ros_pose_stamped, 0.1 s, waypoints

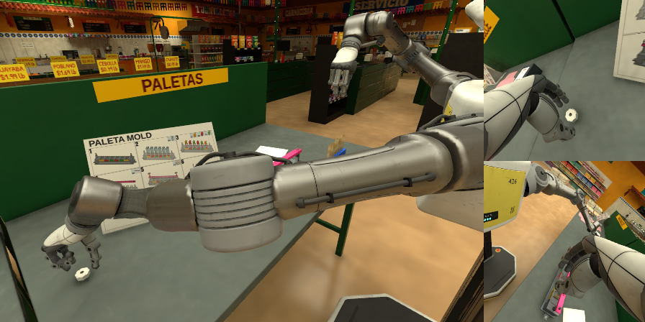R 432 -130 1171, 0 0 -100, -6 100 0, 27, tips 15 29 134, 26 72 135, 7 73 135, -11 44 71. L 697 698 850, -1 -2 -100, -76 -64 2, 51, tips 13 -17 134, 26 -84 135, 7 -84 135, -11 -43 71. Base. Camera 122 742 1328, 60 -67 -44, -75 -67 -1
right_pose: {position: {x: 0.4319, y: -0.1298, z: 1.1710}, orientation: {x: 0.028, y: -1.000, z: 0.002, w: 0.001}}
right_gripper: {position: 0.0269}
right_thumb: {thumb_x: 0.0150, thumb_y: 0.0292, thumb_z: 0.1344}
right_index: {index_x: 0.0261, index_y: 0.0719, index_z: 0.1353}
right_middle: {middle_x: 0.0069, middle_y: 0.0726, middle_z: 0.1352}
right_ring: {ring_x: -0.0107, ring_y: 0.0436, ring_z: 0.0714}
left_pose: {position: {x: 0.6969, y: 0.6977, z: 0.8499}, orientation: {x: 0.907, y: -0.422, z: -0.002, w: 0.010}}
left_gripper: {position: 0.0507}
left_thumb: {thumb_x: 0.0131, thumb_y: -0.0172, thumb_z: 0.1340}
left_index: {index_x: 0.0261, index_y: -0.0839, index_z: 0.1354}
left_middle: {middle_x: 0.0069, middle_y: -0.0843, middle_z: 0.1353}
left_ring: {ring_x: -0.0108, ring_y: -0.0433, ring_z: 0.0714}
base: {forward: 0.0000, left: 0.0000, turn_left: 0.000}

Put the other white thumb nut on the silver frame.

right_pose: {position: {x: 0.4315, y: -0.1305, z: 1.1712}, orientation: {x: 0.028, y: -1.000, z: 0.002, w: 0.001}}
right_gripper: {position: 0.0262}
right_thumb: {thumb_x: 0.0148, thumb_y: 0.0292, thumb_z: 0.1344}
right_index: {index_x: 0.0261, index_y: 0.0727, index_z: 0.1353}
right_ring: {ring_x: -0.0107, ring_y: 0.0437, ring_z: 0.0709}
left_pose: {position: {x: 0.7014, y: 0.7090, z: 0.8372}, orientation: {x: 0.907, y: -0.421, z: -0.001, w: 0.005}}
left_gripper: {position: 0.0510}
left_thumb: {thumb_x: 0.0126, thumb_y: -0.0174, thumb_z: 0.1339}
left_index: {index_x: 0.0261, index_y: -0.0840, index_z: 0.1354}
left_ring: {ring_x: -0.0108, ring_y: -0.0435, ring_z: 0.0713}
base: {forward: -0.0006, left: 0.0005, turn_left: 0.000}
